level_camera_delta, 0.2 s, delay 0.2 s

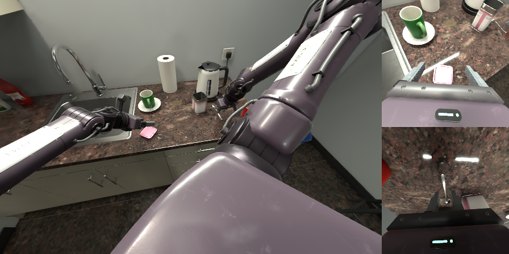R 182 529 570, -13 92 36, -94 0 -34, 28. L -237 464 429, 29 71 64, 91 0 -40, 102. Camera 580, 0 77 64, 100 0 0

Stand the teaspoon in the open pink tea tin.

R501534500500499500500 L500500500500500500500
